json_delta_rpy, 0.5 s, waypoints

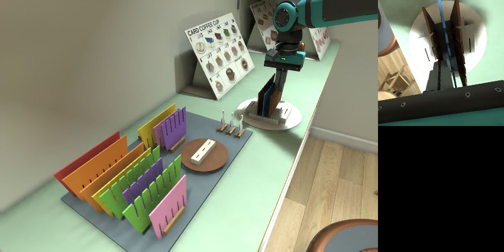R 472 -347 110, 0 0 -100, 98 -22 0, 2. Camera 502 420 462, 31 -76 -57, -94 -34 -5

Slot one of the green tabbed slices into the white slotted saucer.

{"arm": {"position": {"x": -0.7, "y": -0.4, "z": -0.9}, "rotation": {"roll": 0.1, "pitch": 0.1, "yaw": 0.0}, "grip": 0.16}}
